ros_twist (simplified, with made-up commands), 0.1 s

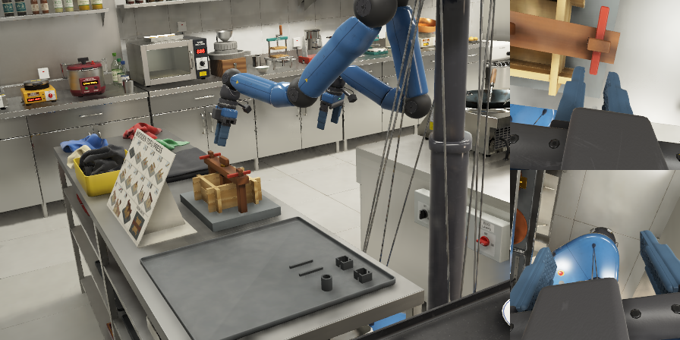R 324 -302 200, 24 -8 -97, -32 -95 0, 94. L 650 2 204, 22 21 -95, 69 -72 0, 24. Base. Camera -110 1787 719, 32 -90 -31, -95 -31 -7

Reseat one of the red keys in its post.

right_twist: {linear: {x: 0.000, y: 0.000, z: 0.000}, angular: {x: 0.00, y: 0.00, z: 0.00}}
right_gripper: {position: 0.094}
left_twist: {linear: {x: 0.005, y: 0.005, z: -0.026}, angular: {x: 0.00, y: 0.00, z: 0.00}}
left_gripper: {position: 0.024}
cmd_vel: {linear: {x: 0.000, y: 0.000}, angular: {z: 0.00}}
